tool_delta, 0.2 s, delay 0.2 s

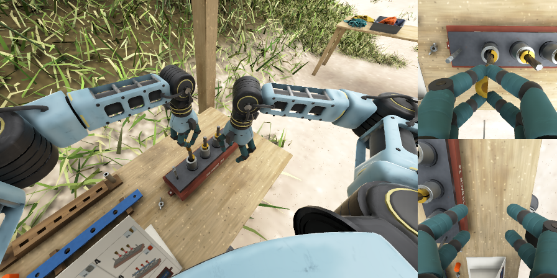R 87 426 300, 0 100 0, 72 0 -69, 44, tips 19 -30 131, 19 31 131, -19 31 131, -19 -30 131. L -78 417 339, -1 100 0, 69 0 73, 0, tips 19 5 131, 19 -7 132, -19 -8 131, -19 6 131. Base. Camera 676, 0 77 64, 100 0 0

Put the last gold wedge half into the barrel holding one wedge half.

R500500500500500500499t500500500i500500500m500501500r500500500 L501500523502502500501t500494498i500509496m500505498r500494497 B500500500
